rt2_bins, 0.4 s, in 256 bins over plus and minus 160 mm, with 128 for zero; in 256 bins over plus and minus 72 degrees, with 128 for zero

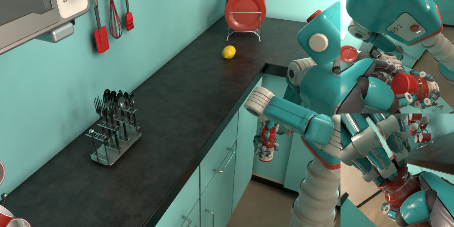R 275 71 968, 0 100 -7, 100 0 0, 13, tips 11 15 80, 14 41 81, 3 35 81, -8 38 79, -18 51 71. L 270 49 1014, 0 0 -100, 77 64 0, 31, tips 11 -9 82, 14 -49 82, 3 -51 83, -9 -45 80, -18 -45 72. Camera 704 730 1635, -18 -80 -58, -96 26 -6

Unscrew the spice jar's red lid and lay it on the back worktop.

0 128 129 128 128 128 128 252 127 125 130 128 129 129 128 129 129 128 129 129 128 128 128 128 127 128 128 129 206 190 129 131 130 128 126 129 128 127 129 129 127 128 128 128 128
